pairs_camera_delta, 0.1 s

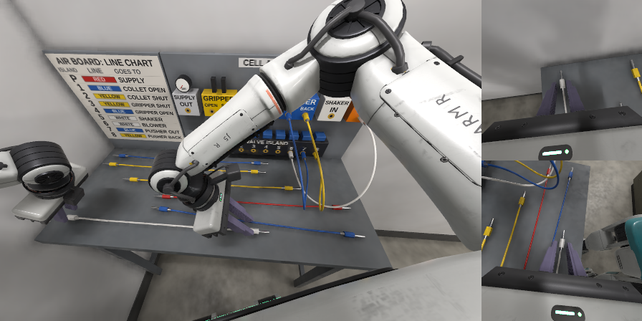R 19 172 437, 53 59 61, -4 73 -68, 24. L -489 145 460, -53 55 65, 7 -73 68, 24. Base. Head -13 47. Camera 484, 0 -68 -73

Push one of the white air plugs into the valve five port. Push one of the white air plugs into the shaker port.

R: position x=+15 y=+14 z=+13 rotation rx=-0.6 ry=+0.7 rz=+0.6 | L: position x=-6 y=+12 z=+16 rotation rx=-0.1 ry=-0.7 rz=+0.0 | base forward=+0 left=+0 turn_left=+0.0
